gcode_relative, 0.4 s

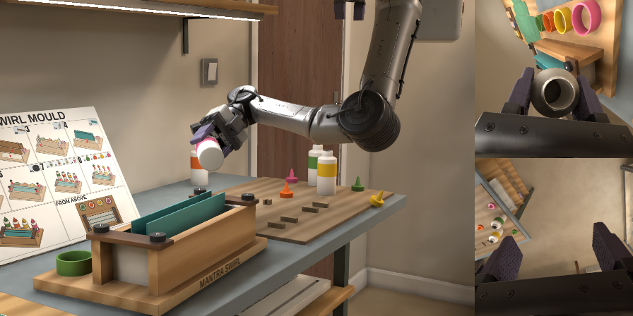R 250 -500 516, 0 0 -100, -49 -87 0, 94. L 426 436 185, 25 84 -49, -49 -33 -81, 50. Base. Camera -35 1707 388, 29 -94 -16, -96 -30 0

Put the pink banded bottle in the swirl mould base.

T2 G91 G1 X20.1 Y33.6 Z18.0 A-21.4 B-16.6 C16.9 S43.8
